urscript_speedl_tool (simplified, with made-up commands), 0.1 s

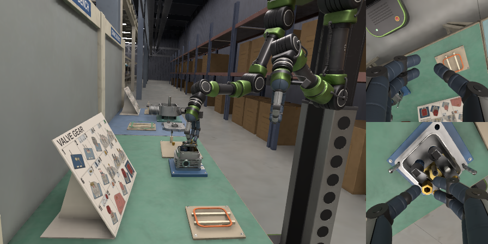R 55 284 1058, 0 100 1, 47 -1 88, 18, tips 0 -18 146, 12 17 147, -12 17 147. L 303 118 757, 0 100 0, -39 0 -92, 20, tips 0 19 145, 12 -18 146, -12 -18 147. Base. Camera 437, 1 19 98, 100 -6 0

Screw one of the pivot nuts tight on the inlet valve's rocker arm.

right: speedl(in_tool([0.001, 0.004, 0.003, -0.01, -0.05, -2.00]), a=5)
right: rq_move(218)
right: set_thumb([0.000, 0.000, 0.000])
right: set_index([0.000, 0.000, 0.000])
right: set_middle([0.000, 0.000, 0.000])
left: speedl(in_tool([0.000, 0.000, 0.000, 0.00, 0.00, 0.00]), a=5)
left: rq_move(215)
left: set_thumb([0.000, 0.000, 0.000])
left: set_index([0.000, 0.000, 0.000])
left: set_middle([0.000, 0.000, 0.000])
set_base([0.000, 0.000, 0.00])
